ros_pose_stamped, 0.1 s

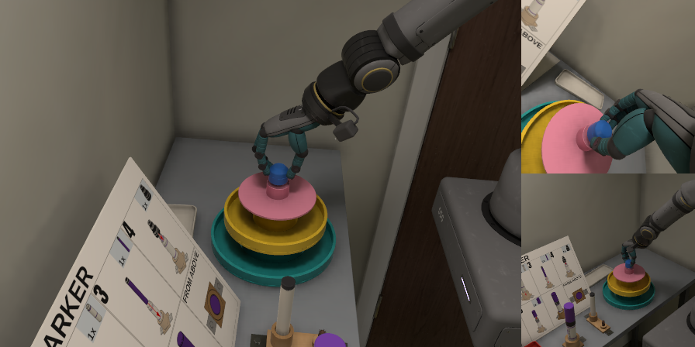R 441 -38 150, 0 1 -100, 97 -22 0, 23, tips 14 21 104, 17 56 106, 3 56 105. Base. Camera 442 597 593, 3 -81 -58, -100 -8 5
pose: {position: {x: 0.4413, y: -0.0385, z: 0.1503}, orientation: {x: -0.782, y: -0.623, z: -0.002, w: 0.003}}
gripper: {position: 0.0227}
thumb: {thumb_x: 0.0137, thumb_y: 0.0206, thumb_z: 0.1040}
index: {index_x: 0.0175, index_y: 0.0562, index_z: 0.1055}
middle: {middle_x: 0.0029, middle_y: 0.0556, middle_z: 0.1049}
base: {forward: 0.0000, left: 0.0000, turn_left: 0.000}

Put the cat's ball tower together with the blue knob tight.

pose: {position: {x: 0.4415, y: -0.0391, z: 0.1482}, orientation: {x: -0.821, y: -0.571, z: 0.002, w: -0.002}}
gripper: {position: 0.0080}
thumb: {thumb_x: 0.0162, thumb_y: 0.0353, thumb_z: 0.1001}
index: {index_x: 0.0169, index_y: 0.0434, index_z: 0.1017}
middle: {middle_x: 0.0040, middle_y: 0.0505, middle_z: 0.1035}
base: {forward: 0.0001, left: -0.0001, turn_left: 0.000}
